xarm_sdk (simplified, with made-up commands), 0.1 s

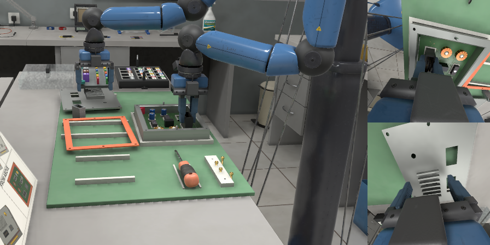R 607 -269 924, 0 0 -100, 100 10 0, 93. L 357 51 919, 0 0 -100, 100 1 0, 21. Base. Camera 637 1238 1342, -21 -92 -34, -98 20 5
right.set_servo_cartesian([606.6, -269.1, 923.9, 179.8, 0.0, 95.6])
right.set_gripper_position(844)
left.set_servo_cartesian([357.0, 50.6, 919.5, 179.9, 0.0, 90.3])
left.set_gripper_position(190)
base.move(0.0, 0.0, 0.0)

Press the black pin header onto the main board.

right.set_servo_cartesian([607.7, -269.2, 923.4, 179.9, 0.0, 95.6])
left.set_servo_cartesian([357.2, 50.5, 918.7, 179.9, 0.0, 90.3])
left.set_gripper_position(289)
base.move(-0.1, 0.1, 0.0)
